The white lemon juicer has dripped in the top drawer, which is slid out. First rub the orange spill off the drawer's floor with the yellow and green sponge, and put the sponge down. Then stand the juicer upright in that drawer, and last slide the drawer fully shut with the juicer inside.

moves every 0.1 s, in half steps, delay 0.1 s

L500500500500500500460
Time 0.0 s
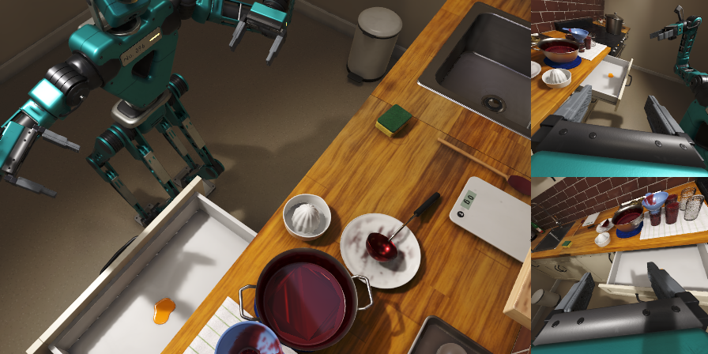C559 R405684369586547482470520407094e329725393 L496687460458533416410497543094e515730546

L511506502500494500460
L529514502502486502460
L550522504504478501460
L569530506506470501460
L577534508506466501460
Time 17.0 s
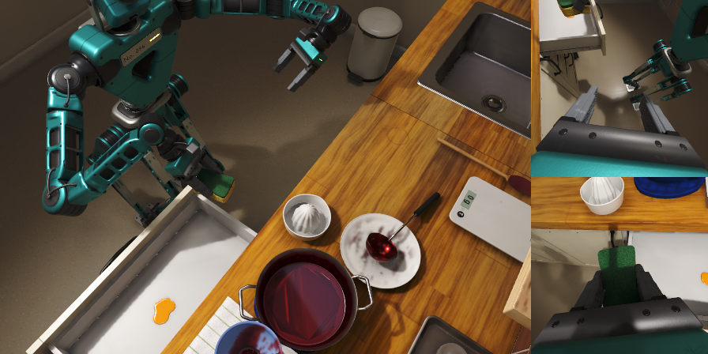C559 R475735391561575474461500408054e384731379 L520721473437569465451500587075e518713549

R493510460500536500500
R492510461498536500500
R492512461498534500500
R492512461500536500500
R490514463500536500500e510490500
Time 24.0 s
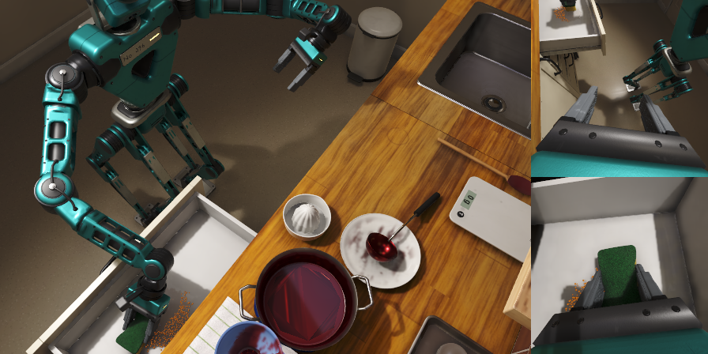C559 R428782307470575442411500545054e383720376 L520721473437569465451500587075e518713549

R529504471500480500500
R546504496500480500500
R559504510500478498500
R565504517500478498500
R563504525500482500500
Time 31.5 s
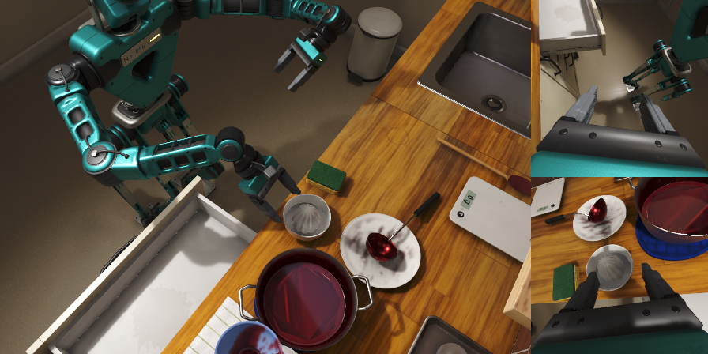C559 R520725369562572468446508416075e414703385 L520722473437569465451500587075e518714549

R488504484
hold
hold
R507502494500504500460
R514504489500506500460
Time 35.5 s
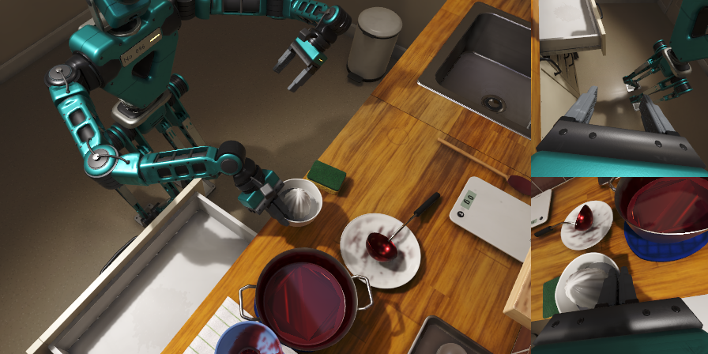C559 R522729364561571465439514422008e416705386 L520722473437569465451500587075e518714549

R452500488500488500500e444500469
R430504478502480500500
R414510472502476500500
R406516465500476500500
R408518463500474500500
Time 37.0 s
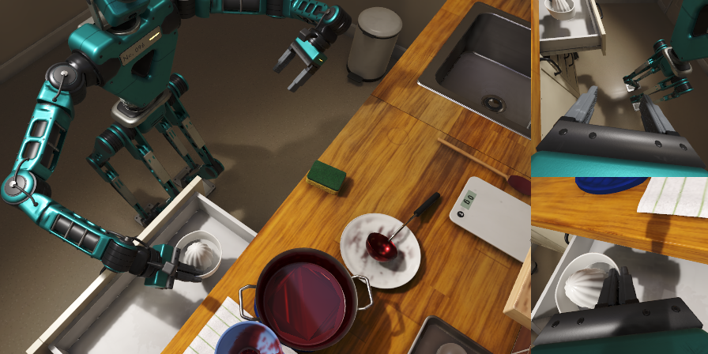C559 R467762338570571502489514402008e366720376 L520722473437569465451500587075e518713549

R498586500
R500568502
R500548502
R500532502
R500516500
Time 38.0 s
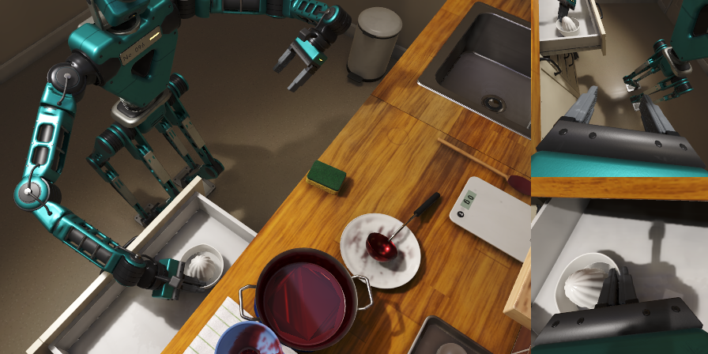C559 R467779338570571503490514402008e369727378 L520722473437569465451500587075e518713549

hold
hold
hold
R500496500
R494478501
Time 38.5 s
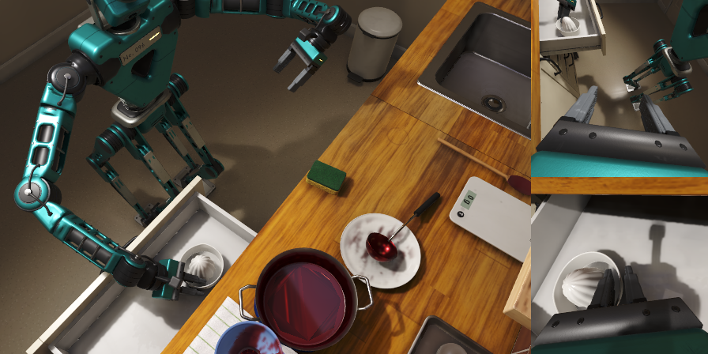C559 R467780338570571503490514402022e369727378 L520722473437569465451500587075e518713549

R488454503
R478438503498504500500
R471430506498506500500
R460422513496512499500
R449418519495516497500
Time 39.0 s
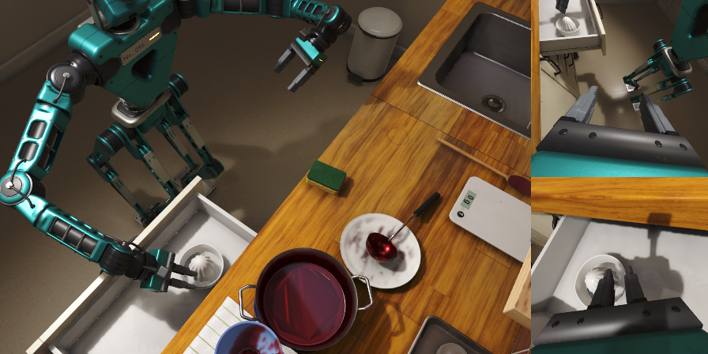C559 R461765339570571499486512402022e361721377 L520722473437569465451500587075e518713549

R438426526495520497500
R429438530494522499500
R417456534494522499500
R410474538493520497500e407452551
R406490539495520497500e411458562
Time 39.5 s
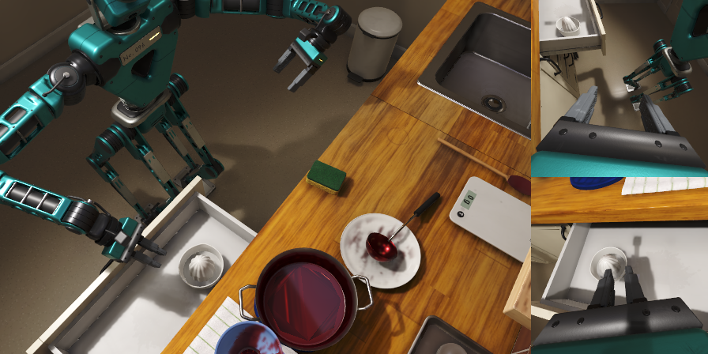C559 R441748347569569480467506406022e338708385 L520722473437569465451500587075e518713549

R406498539495520497500e416454574
R405502541496518499500e425450580
R405506541494518499500e435452586
R406510537494520499500
R410522536496518499500
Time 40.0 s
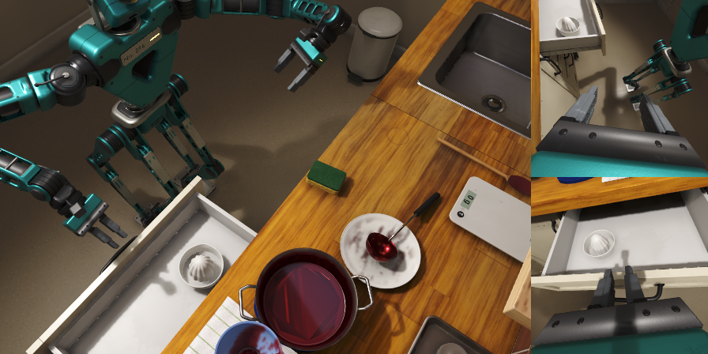C559 R415748359565566463449502414022e315694406 L520721473437569465451500587075e518713549

R432552527496514499500
R458580515498510498500
R483594506
R496592501
R502572500
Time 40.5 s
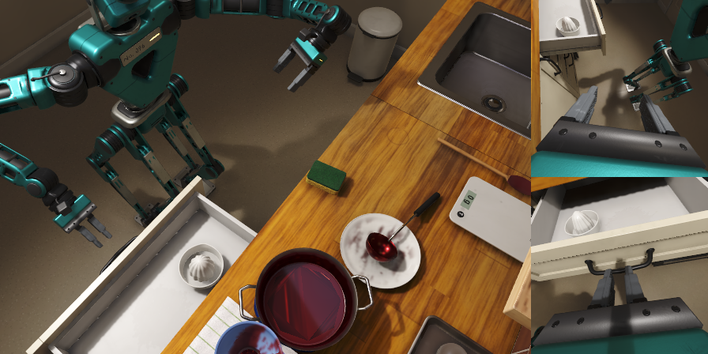C559 R402766364563564455441501419022e307699419 L520722473437569465451500587075e518713549

R502548500
R500524500
hold
hold
hold
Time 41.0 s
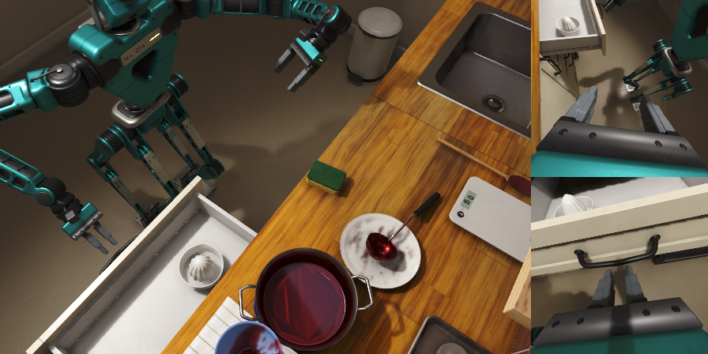C559 R402775364562564455441500419022e308707416 L520722473437569465451500587075e518713549

R512500489
R528500480
R539500471
R546500467
R560500456
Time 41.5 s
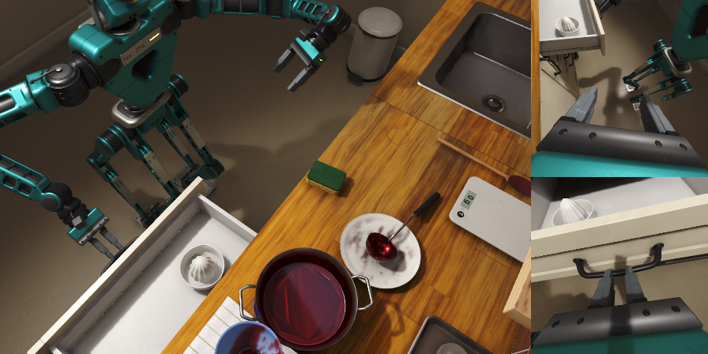C559 R408775359562565455441500419022e311709411 L520721473437569465451500587075e518713549

R574500445
R578500442
R578500444
R576500445
R576500445
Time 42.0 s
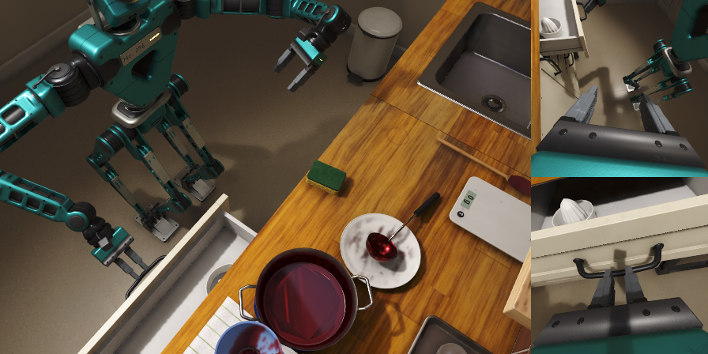C559 R428775345562564455441500419022e328710392 L520721473437569465451500587075e518713549

R576500445
R576500445
R576500445
R576500445
R574502447
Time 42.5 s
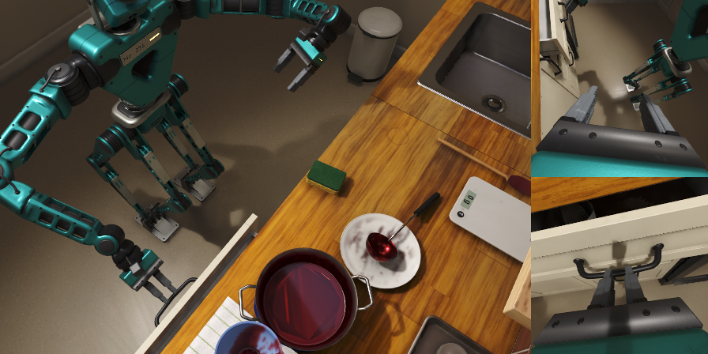C559 R449775329562564455441500419022e351707379 L520721473437569465451500587075e518713549

R569502450
R556502457
R544502466
R533500474
R524500480e528510498
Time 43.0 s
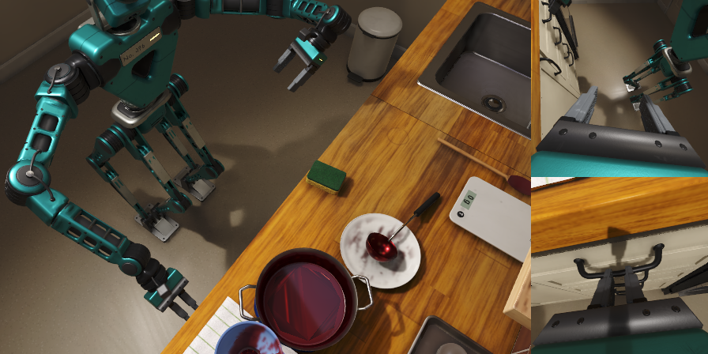C559 R465775318562564455441500419022e373706375 L520722473437569465451500587075e518713549

R512500489e513512501
Re504506501
hold
hold
R487498507500500498540
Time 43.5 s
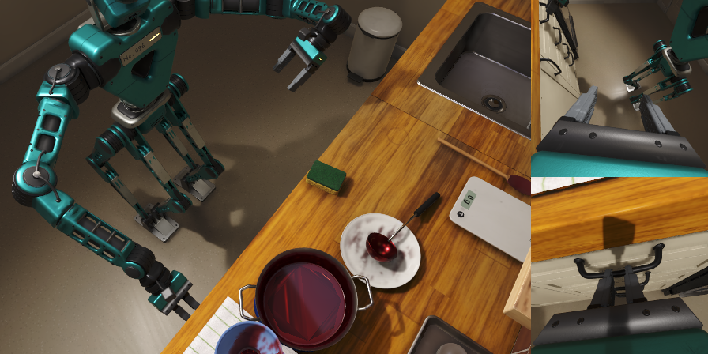C559 R467775316562565455441500419022e376707374 L520721473437569465451500587075e518713549

R466492524500500498540
R444482545500502500540
R435468557498500500540
R434466561498500500533
R439468558
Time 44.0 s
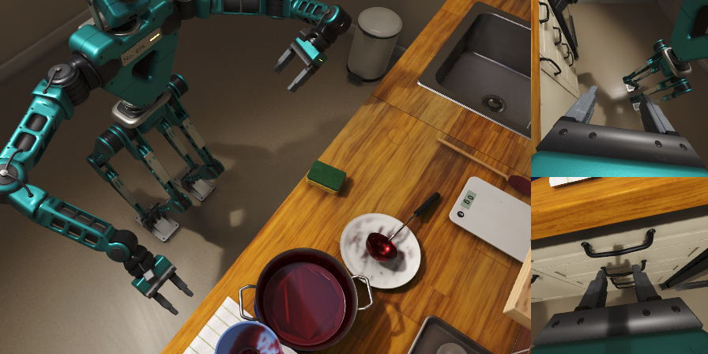C559 R453769328562564454441499419055e355707378 L520722473437569465451500587075e518713549

R454474545
R470482531
R485492516
hold
R500502500
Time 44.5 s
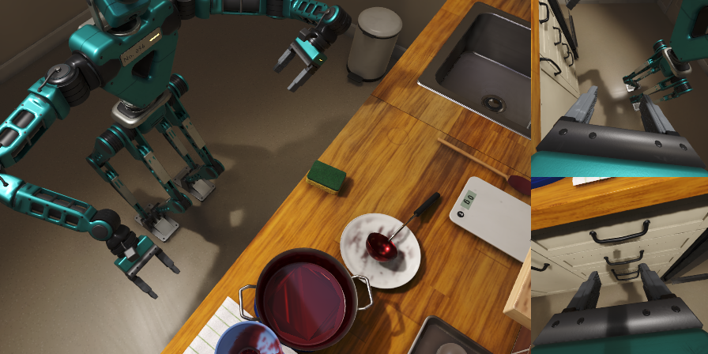C559 R446765336562564454441499419070e345707381 L520722473437569465451500587075e518713549

hold
hold
hold
hold
hold
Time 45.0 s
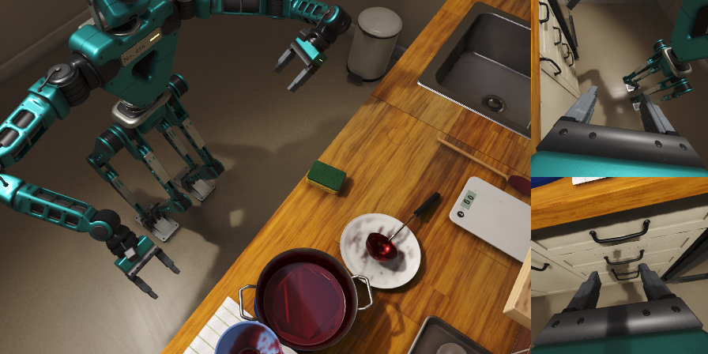C559 R446765336562564455441500419070e345707381 L520722473437569465451500587075e518713549

hold
hold
hold
hold
hold
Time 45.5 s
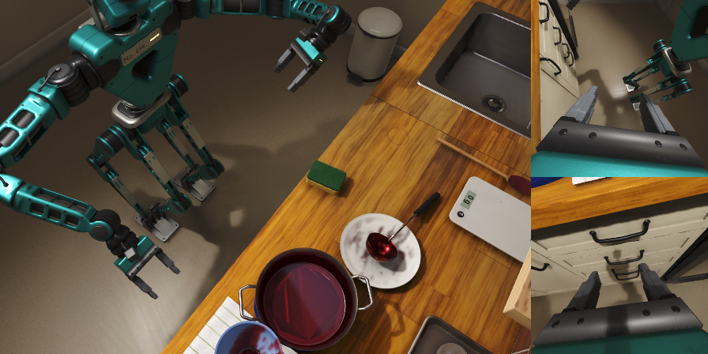C559 R446765336562564455441500419070e345707381 L520722473437569465451500587075e518713549

hold
hold
hold
hold
hold
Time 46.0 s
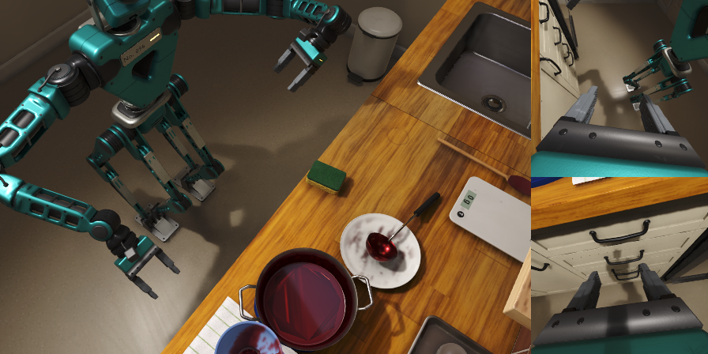C559 R446765336562564455441500419070e345707381 L520722473437569465451500587075e518713549

done
